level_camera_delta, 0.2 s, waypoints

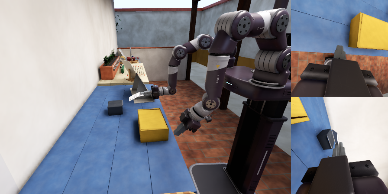R -30 399 1008, -99 10 -10, -10 -100 -1, 0. L 148 433 583, -51 84 20, -3 -24 97, 0. Base. Camera 1344, -1 39 92, 100 1 0

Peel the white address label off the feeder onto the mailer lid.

R496502500500500500499 L497501500500500500500 B494503496
